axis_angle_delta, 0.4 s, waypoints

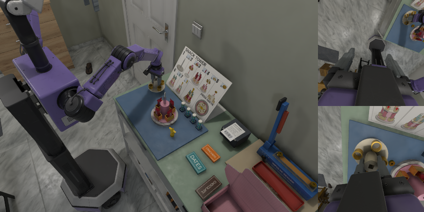R 615 -104 100, 1 0 -100, 25 -97 0, 37. L 443 227 543, 0 0 -100, 0 -100 0, 94. Base. Camera -56 -882 1056, 43 48 -76, 74 -67 0

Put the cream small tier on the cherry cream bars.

right position: -3.6 -6.5 11.9; rotation: 0.00 0.01 -1.00 28.0; gripper: 2.7
left position: 0.0 0.0 0.0; rotation: 0.13 -0.78 -0.61 0.1
base: 0.0 0.0 0.0
